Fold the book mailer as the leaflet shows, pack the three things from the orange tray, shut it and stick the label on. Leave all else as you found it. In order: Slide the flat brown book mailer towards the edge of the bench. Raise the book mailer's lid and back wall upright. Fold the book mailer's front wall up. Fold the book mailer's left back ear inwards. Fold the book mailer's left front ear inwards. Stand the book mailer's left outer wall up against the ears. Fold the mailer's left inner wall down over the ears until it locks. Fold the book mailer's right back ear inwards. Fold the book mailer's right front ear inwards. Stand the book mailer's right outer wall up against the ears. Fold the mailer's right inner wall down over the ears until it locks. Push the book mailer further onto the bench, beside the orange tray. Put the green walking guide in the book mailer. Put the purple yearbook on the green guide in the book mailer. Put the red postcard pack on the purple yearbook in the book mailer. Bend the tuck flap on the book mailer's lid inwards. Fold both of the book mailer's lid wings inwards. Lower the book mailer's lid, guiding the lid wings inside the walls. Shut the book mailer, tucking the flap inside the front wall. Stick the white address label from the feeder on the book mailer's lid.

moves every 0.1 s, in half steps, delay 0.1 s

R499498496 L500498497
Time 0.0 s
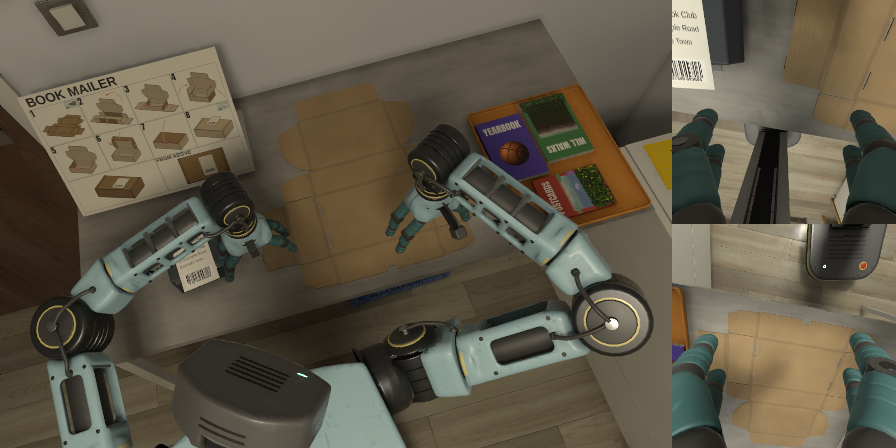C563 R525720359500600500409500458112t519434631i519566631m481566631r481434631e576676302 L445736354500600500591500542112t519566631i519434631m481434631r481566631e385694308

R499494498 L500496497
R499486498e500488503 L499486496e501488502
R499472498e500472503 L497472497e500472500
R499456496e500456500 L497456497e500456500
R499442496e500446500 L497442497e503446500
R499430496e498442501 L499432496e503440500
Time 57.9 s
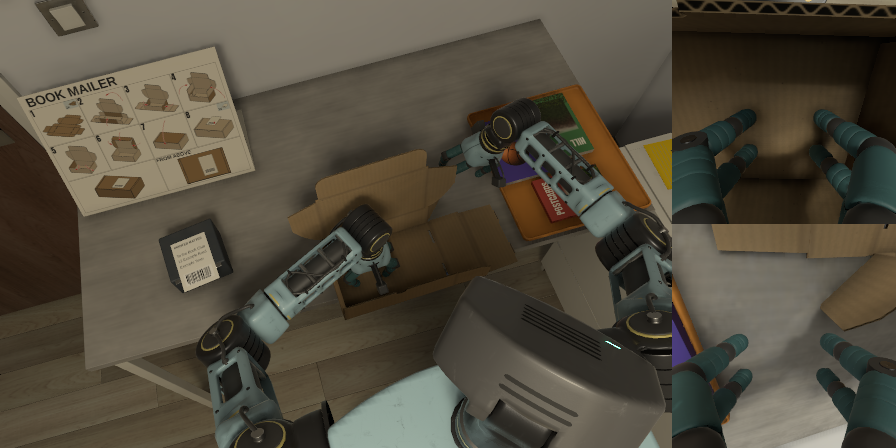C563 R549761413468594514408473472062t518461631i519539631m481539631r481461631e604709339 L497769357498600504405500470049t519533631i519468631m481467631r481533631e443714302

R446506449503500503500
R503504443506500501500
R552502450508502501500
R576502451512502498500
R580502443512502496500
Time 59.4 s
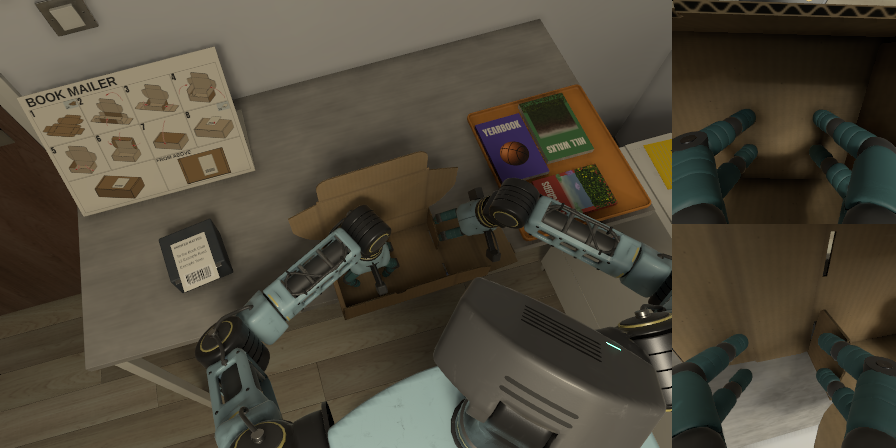C563 R543762377469591526407477472061t518461631i519538632m481538631r481461631e623715319 L497769357499600504405500470049t519533631i519467631m481467631r481533631e443714302

R449500500498498494500 Lt499497500i500490501
R476500502498498494500m500503500
R524502498491498492500m500504500
R569502493483496488500
R604500485476496486500
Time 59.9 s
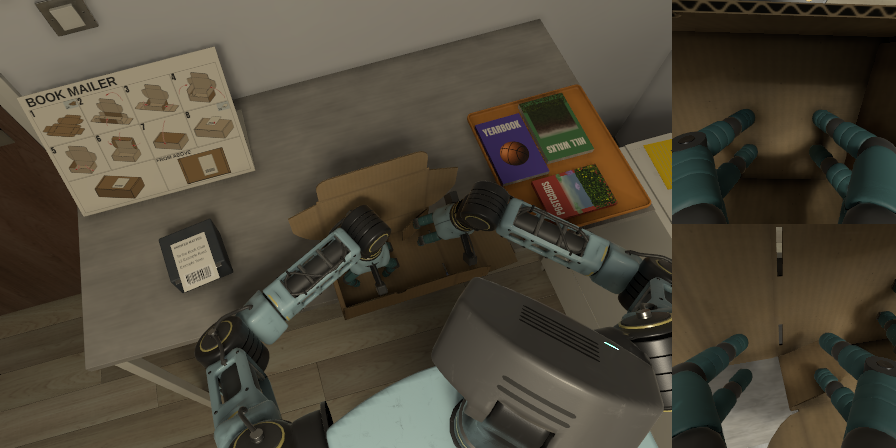C563 R535762375473593524406480471061t518461631i519539632m481538631r481461631e615718323 L497769357499600504405500470049t519532631i519467631m481467631r481533631e443714302

R622500479475496485500 Lt499499501
R631498468476496486500m500500501
R632498457477496488500m500499500
R623500439480496491500
R609502422485496494500
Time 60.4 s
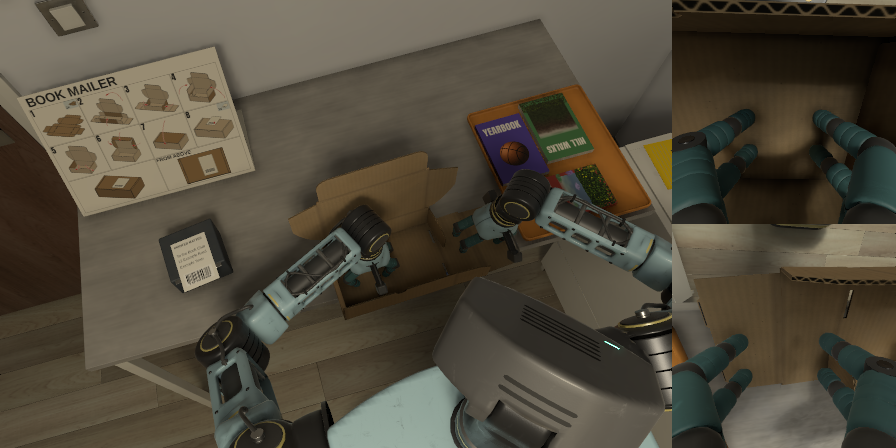C563 R557762369481598509406484471061t518461631i519539632m481540631r481461631e629709319 L497769357499600504405500470049t519533631i519467631m481467631r481533631e443714302

R584504404
R557508392 Li500490502
R513506399
R475504422496500498500
R453504474
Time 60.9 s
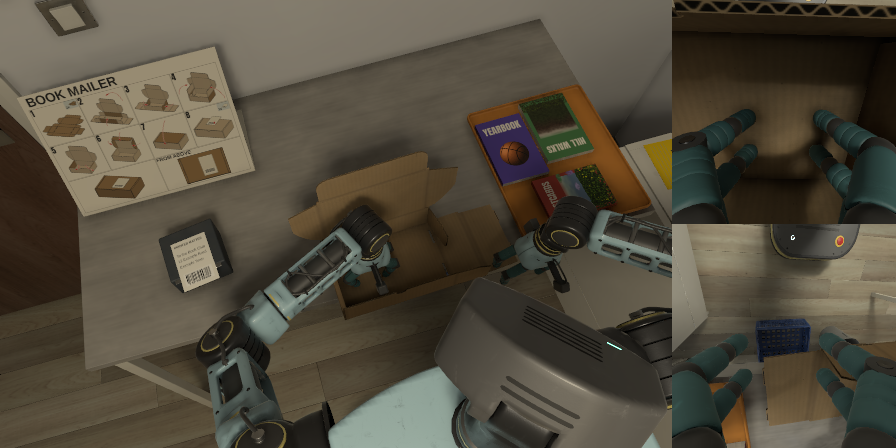C563 R573763351483598504406485471061t518461631i519539632m481539631r481461631e645691309 L497769357498600504405500470049t519533631i519468631m481467631r481533631e443714302

R445504524
R440502562
R431500577
R420498573 Lt499499501i500489502
R408496562
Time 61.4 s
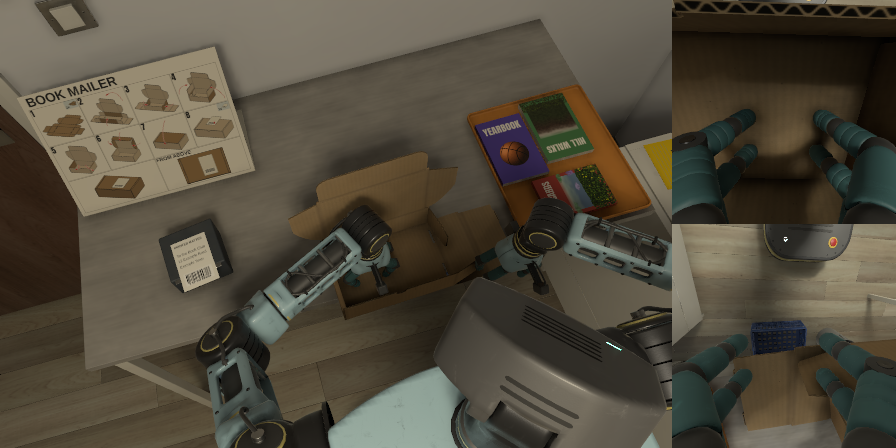C563 R563763353483599502405485471061t518461631i519539632m481538631r481461631e637704313 L497769357499600504405500470049t518533631i519468631m481467631r481533631e443714302

R402494538
R403494517500500500500
R419496486497498500500
R439498467494498499500 Li500488502
R464500468i500504499
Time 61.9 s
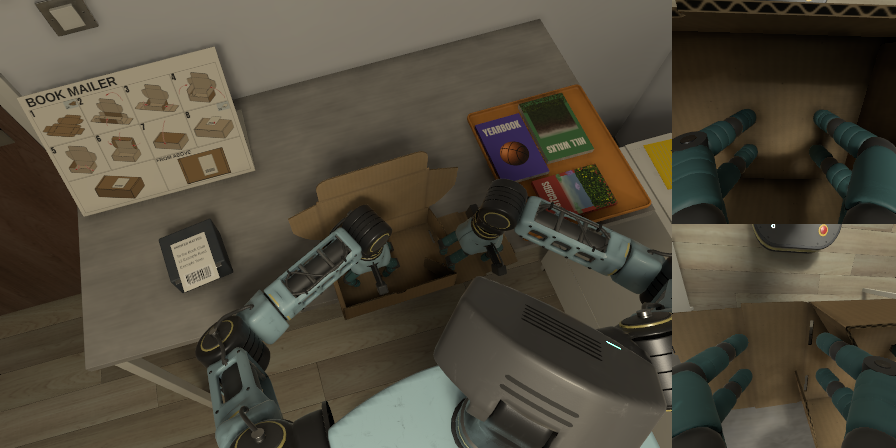C563 R545762360484599501406485471059t518461631i519536631m481539631r481461631e620715322 L497769357499600504405500470049t519533631i519468631m481467631r481533631e443714302

R482502478496500498500
hold
Ri500503500
hold
Li500488501
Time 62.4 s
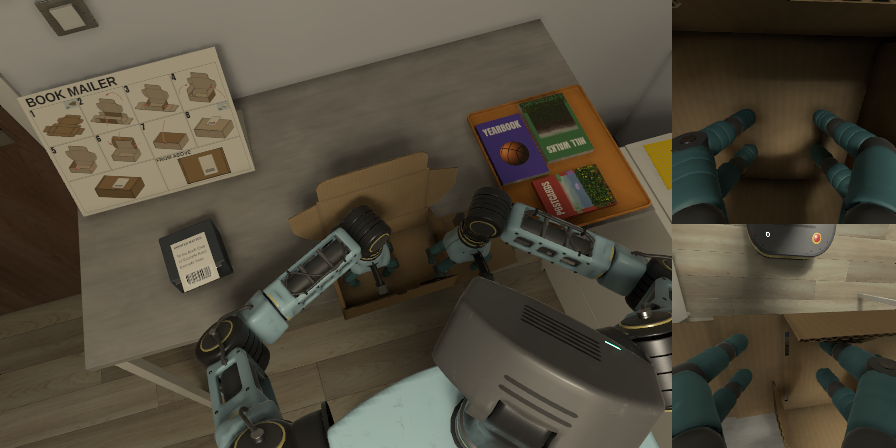C563 R541762356485599499405485471061t518461631i519538631m481539631r481461631e616717322 L497769357499600504405500470049t519533631i519467631m481467631r481533631e443714302

R505500503501500502500i500503500
R533500509502500506500
R568498514502502512500
R600502512500502523500 Li500488501
R619506504499504534500i500499500
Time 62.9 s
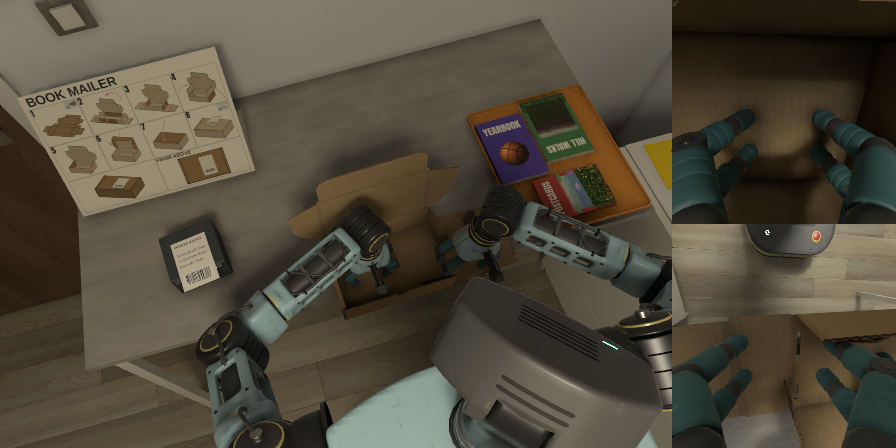C563 R547762357481598500406481472064t518461631i519542631m481539631r481461631e621715320 L497769357499600504405500470049t519532631i519467631m481467631r481533631e443714302

R630510489497504547500
R629510478496504555500i500498500e626314434
R612514476492504560500i500498500e589308467
R592520480489508560500
R576528489488512558500
